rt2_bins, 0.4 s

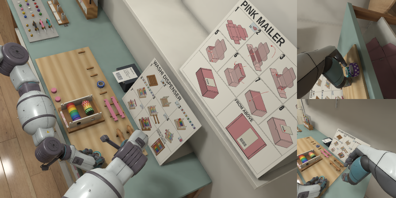R 755 -346 295, -12 29 -95, 92 40 0, 26, tips 21 35 153, 30 81 155, 6 81 155. L 696 -208 29, 66 38 -64, -51 86 -1, 29, tips 21 -24 153, 22 -92 155, 9 -55 92. Base. Camera 403 -839 1388, 39 48 -79, 88 -45 16

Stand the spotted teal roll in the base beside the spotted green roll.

0 128 128 128 128 128 128 199 128 128 128 128 128 128 128 128 128 128 128 126 129 128 128 201 129 126 128 129 131 128 128 128 128 128 128 128
